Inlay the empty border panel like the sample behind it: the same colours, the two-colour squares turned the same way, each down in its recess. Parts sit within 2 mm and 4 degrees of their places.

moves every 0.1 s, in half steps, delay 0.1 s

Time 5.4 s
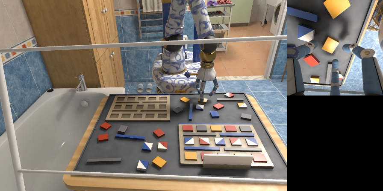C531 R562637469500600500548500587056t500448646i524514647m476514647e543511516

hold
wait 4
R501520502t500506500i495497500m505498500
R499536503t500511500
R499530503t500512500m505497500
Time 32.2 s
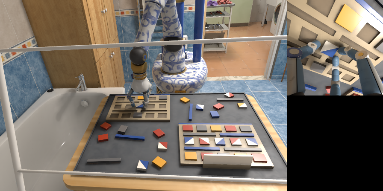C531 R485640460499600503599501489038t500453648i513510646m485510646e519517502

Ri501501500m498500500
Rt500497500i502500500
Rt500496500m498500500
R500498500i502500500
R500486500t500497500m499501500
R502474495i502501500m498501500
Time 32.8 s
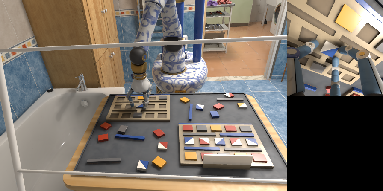C531 R485640460499600503599501489043t500449647i516510646m483510646e519517502

R505476477500494500500t500499499
R509486454498486501500m498501500
R516494424498476501500i502500500m497501501
R520496402496468501500i502500500
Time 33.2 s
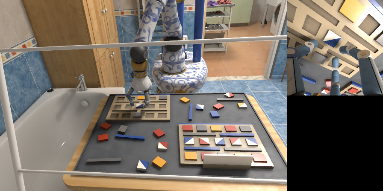C531 R486635454499600503600501496047t500448646i517511646m481511646e520517503

R526498381496462499500m497501500
R527500374494458500500i502501500m498501500
R527500372494458500500m498501500e496548436
R526500370493458498500i502501500e496556434
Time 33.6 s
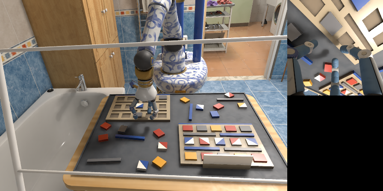C531 R491635429498600500597502524050t500448646i519511646m479512646e519524492

R526500370493458498500i502501500
R525500368493458498500i502502500
R526500370493460498500i502502500
R524500375493460498500
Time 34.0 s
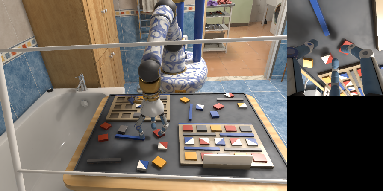C531 R497635401500600497586501552053t500448646i521512646m478513646e518538477

R520502389493464498500
R515504410495472498500
R508510440495482498500
R505516466496490499500
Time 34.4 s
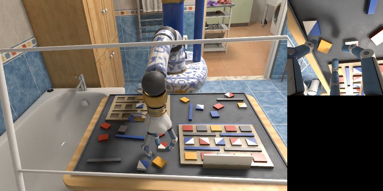C531 R501636380503600495571502570053t500448646i522513646m478513646e516562464

R502512487497494499500
R501506496
hold
hold
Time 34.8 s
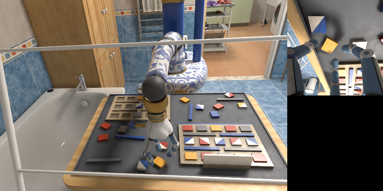C531 R501638377504600494569502573054t500448646i522513646m478513646e516572461

R501520497t500503500i499499500m502499500
R502536495501502502500t500509500i497498500m504498500
R502530495t500512500
R501510497500500500500t500512500i497498500m504498500
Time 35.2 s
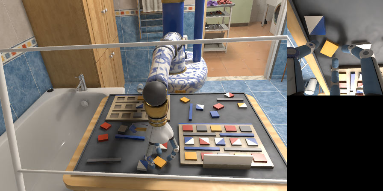C531 R502643377503600494569502572047t500453646i521512646m480512646e516574460

Rt500512500i497498500m504498500
Rt500512500i497498500
Rt500512500i497498500
Rt500501499i498498499m503498498
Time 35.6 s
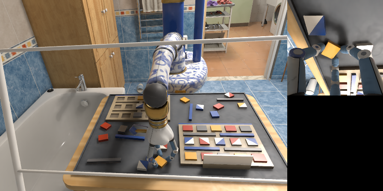C531 R502643376503600494569502572034t500466647i518511646m483511647e516576460

R499498503t500501498i496496497m505495497
R496484506500506500500
R491468512500514500500t500505499i495496499m505495499
R478460529500532500500m504496499
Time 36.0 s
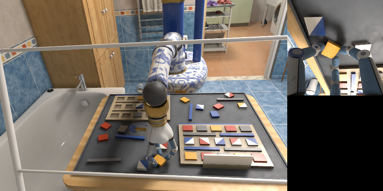C531 R501641377503600494571502570031t500464646i516509645m486509645e516574460

R462464549500552500500
R444476571502576499500
R433490587502594499500e500404549
R429498593502604499500e507420544
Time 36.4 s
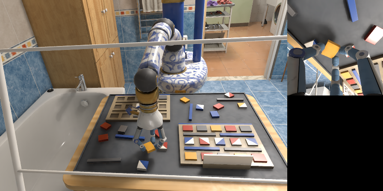C531 R492635389500600493594502533030t500465647i515509646m486509646e514555467

R426500596502606499500
R424502597502606499500
R426502596502606499500
R426500596504606499500
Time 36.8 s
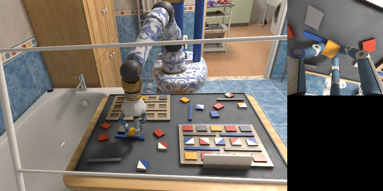C531 R476635409496600494591501459030t500465647i514509646m486509646e515540477

R424500597504608499500
R425500594504606499500
R428500591503602501500e499492509
R436502582503590501500i499497499m503495498e497498503
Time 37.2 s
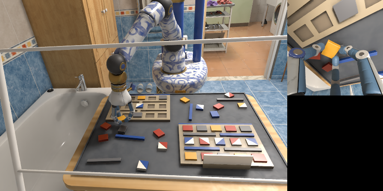C531 R461635429494600499536501407030t500465647i514509646m486509646e514534482

R449504565502572499500e494502500
R466510542502546499500e490504497
R481514524502526499500e492508496
R493510509501510502500
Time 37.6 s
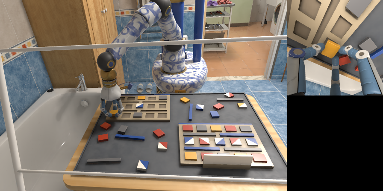C531 R452636441494600503491502400030t500465647i515509646m486509646e513534482

hold
R500498500500500500500
R500500500
hold
